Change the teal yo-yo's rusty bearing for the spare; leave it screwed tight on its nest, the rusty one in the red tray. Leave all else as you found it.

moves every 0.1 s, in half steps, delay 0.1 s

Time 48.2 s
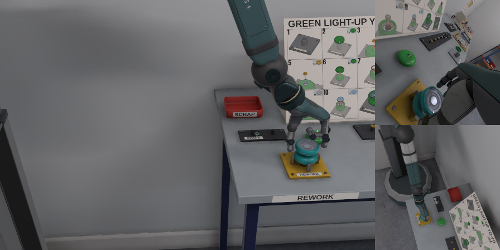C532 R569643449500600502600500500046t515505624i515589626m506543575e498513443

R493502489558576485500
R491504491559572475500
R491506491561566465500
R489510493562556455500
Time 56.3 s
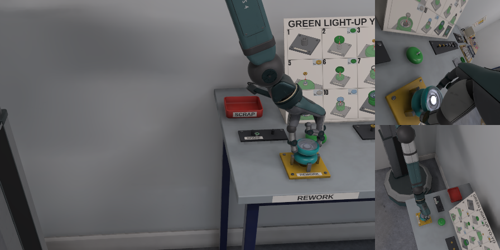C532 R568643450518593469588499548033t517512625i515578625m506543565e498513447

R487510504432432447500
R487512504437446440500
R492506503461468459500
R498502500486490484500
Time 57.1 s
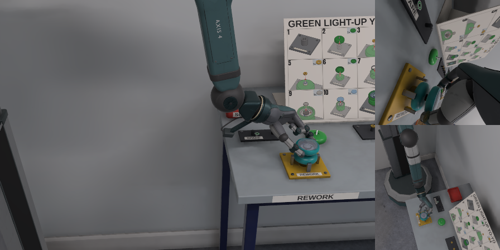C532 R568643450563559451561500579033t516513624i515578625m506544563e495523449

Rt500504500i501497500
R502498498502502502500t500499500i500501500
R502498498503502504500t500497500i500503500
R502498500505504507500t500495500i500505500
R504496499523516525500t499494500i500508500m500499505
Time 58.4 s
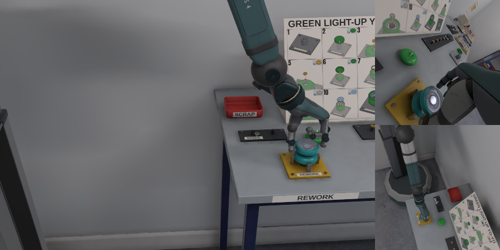C532 R569642449501600493599499513044t515507624i515587625m506543574e498512445

R497500492551568496500
R495502491550566488500
R493504491553564480500
R491506493554560472500
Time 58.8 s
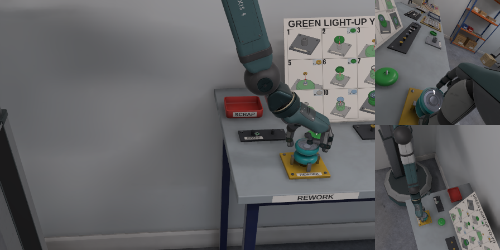C532 R568643449516593532590500456044t515507624i515587625m506543574e498514441

R491506493553554466500
R491508495554546458500
R491510495550536454500
R492506497532520470500
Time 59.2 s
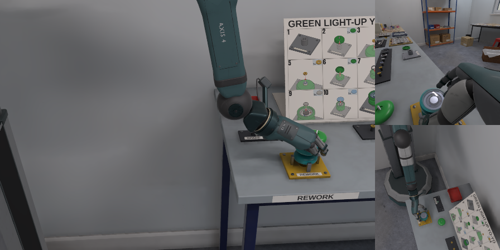C532 R568643448551569551571500430044t515507624i515587625m506543574e496522440

R496502498511506489500
hold
hold
R500498500498498500500t500504500i500495500
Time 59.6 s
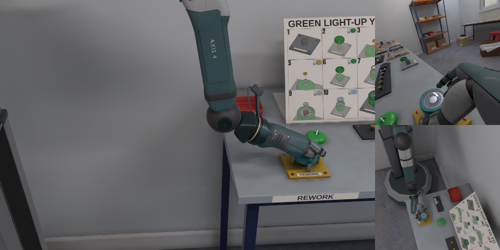C532 R568643448560560554567500426044t515507624i515587625m506543574e494529440

R502498500498498502500
R502498500498498504500t500504500i500495500
R500500500496498503500t500504500i500495500
R500500500496498503500i500495500
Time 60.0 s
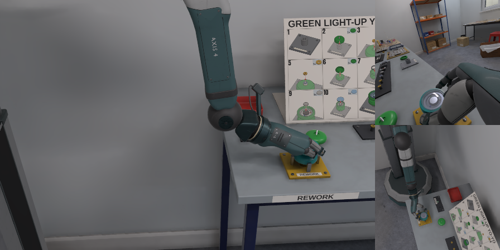C532 R568643448558562553568500427036t515511624i515581625m506543574e494528440

R500500500498498504500t500499500i500495500
R500498500498498504500t500501500i500498500
R502498502491494509500t500507500i500494500m500500498
R507496505466476528500t501513499i501489499m500500497
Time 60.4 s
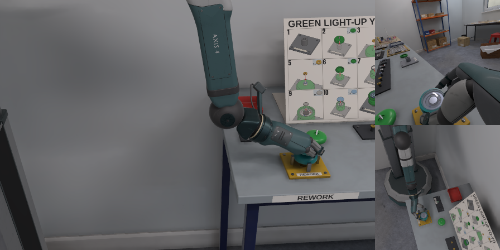C532 R568643448555565552569500428036t515511625i515579625m506543574e494527440

R511492505442454545500t500513498i501487498m500500497
R513490508432436546500t500515498i502486498m500500497
R511492509431424538500m500500497
R507494511431416524500m500500497
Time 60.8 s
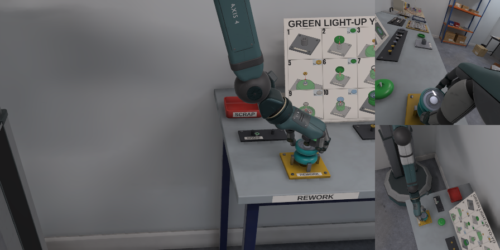C532 R569643449511596525594499466033t516512624i515577625m506544570e498513442

R504496513432412512500m500500497
R501498512434410498500
R497502512433412488500m500500497
R493504511433414474500
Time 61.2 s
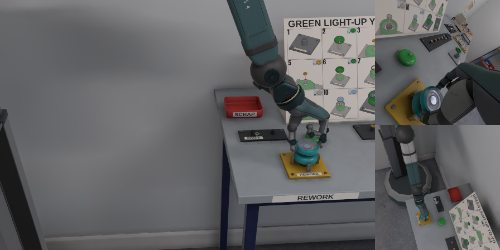C532 R569642449509597479594499533033t517512624i516577625m506544566e498512446

R489506509432420461500m500500497
R487510504432432447500
R487512504437446442500
R492508503461470461500t498514499m500501499
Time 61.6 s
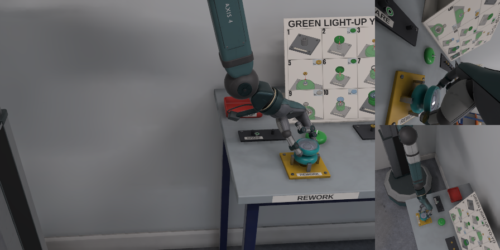C532 R568643450552572453568499573033t517512624i516578625m506544564e497517448

R496502500486490484500
hold
hold
R502500498502502500500t499510499i501489499
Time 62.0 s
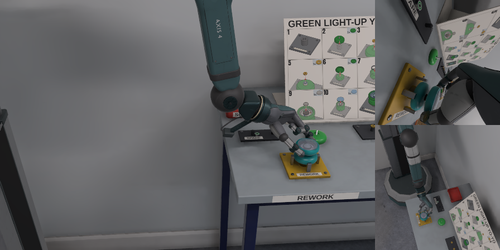C532 R568643450564559451561500579033t516513625i516578625m506545563e495523449

R502500498504502502500t499503500i500496500
R502498498504502502500t500499500i500501500
R502498498507504507500t500497500i500503500
R506496497523518525500t500495500i500505500
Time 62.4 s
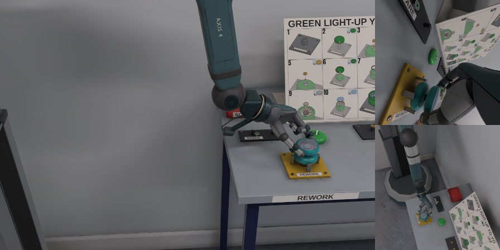C532 R568643450562561451562500578036t517511625i516580626m506545563e495523449

R510494497541534541500t499493500i500508500m500499505
R510492497549546544500t499496500i500506500m500498507
R509492495551554541500t499499500i500503500m500499507
R509494495553560531500m500500506
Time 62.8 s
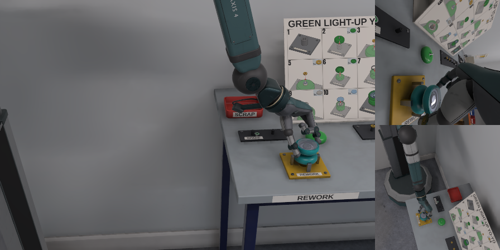C532 R568643449529588462581499558044t516506625i516587626m506543568e497515448

R507496493551564524500m500501504
R505496493550566516500m500501503
R503498492549568508500
R499500492550568502500m500500501
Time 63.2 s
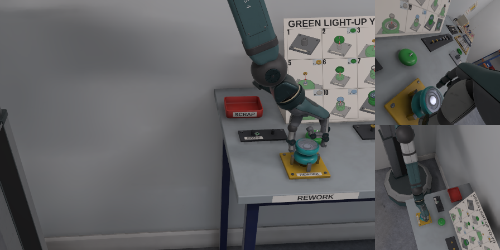C532 R569642449501600497600499506044t515506625i516587626m506544574e498512444

R497502490551570496500
R497502490552566488500
R495504491551564480500
R491506493552558472500
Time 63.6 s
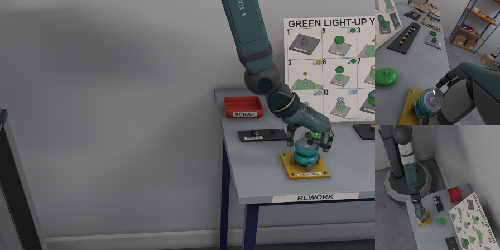C532 R569642449516593532590499456044t515506625i516587626m506544574e498514441

R491506493553552466500
R489508495554546458500
R489508495552538454500
R492506497532522470500
